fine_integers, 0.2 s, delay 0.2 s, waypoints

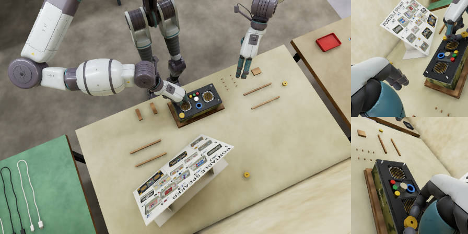R 455 -94 88, 0 0 -100, 71 70 1, 9, tips 25 36 133, 26 77 135, 9 55 81. L 446 243 192, 1 1 -100, -81 58 0, 119, tips 21 14 152, 29 -129 154, 6 -130 155. Base. Camera 861 -262 1185, -29 12 -95, 41 91 -1
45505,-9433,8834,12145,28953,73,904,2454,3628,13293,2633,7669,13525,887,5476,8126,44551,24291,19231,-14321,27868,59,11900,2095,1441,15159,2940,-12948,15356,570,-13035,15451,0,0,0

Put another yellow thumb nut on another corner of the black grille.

45753,-9409,8278,12108,28866,342,0,2400,3918,13227,2732,7420,13388,885,5477,8115,44570,24284,19228,-14408,27833,18,11900,2104,1477,15180,2937,-12962,15387,572,-13053,15449,33,-39,1
